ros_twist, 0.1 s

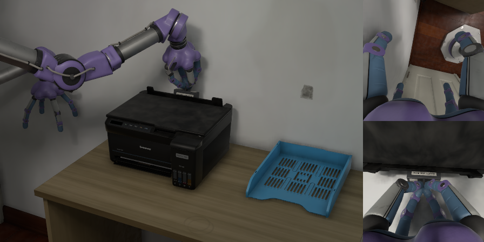R 832 -249 229, 32 21 -92, 13 96 26, 1, tips 0 -13 177, 13 2 178, 0 7 175, -9 -2 177. L 470 258 -11, 0 0 -100, 0 -100 0, 195, tips 0 110 179, 110 0 179, 0 -110 179, -110 0 179. Camera -202 -1816 919, 49 77 -41, 84 -54 -1

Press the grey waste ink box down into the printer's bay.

right_twist: {linear: {x: -0.005, y: 0.002, z: -0.020}, angular: {x: 0.00, y: 0.00, z: 0.00}}
right_gripper: {position: 0.000}
right_thumb: {thumb_x: 0.000, thumb_y: 0.000, thumb_z: 0.000}
right_index: {index_x: 0.000, index_y: 0.000, index_z: 0.000}
right_middle: {middle_x: 0.000, middle_y: 0.000, middle_z: 0.000}
right_ring: {ring_x: 0.000, ring_y: 0.000, ring_z: 0.000}
left_twist: {linear: {x: 0.000, y: 0.000, z: 0.000}, angular: {x: 0.00, y: 0.00, z: 0.00}}
left_gripper: {position: 0.195}
left_thumb: {thumb_x: 0.000, thumb_y: 0.000, thumb_z: 0.000}
left_index: {index_x: 0.000, index_y: 0.000, index_z: 0.000}
left_middle: {middle_x: 0.000, middle_y: 0.000, middle_z: 0.000}
left_ring: {ring_x: 0.000, ring_y: 0.000, ring_z: 0.000}
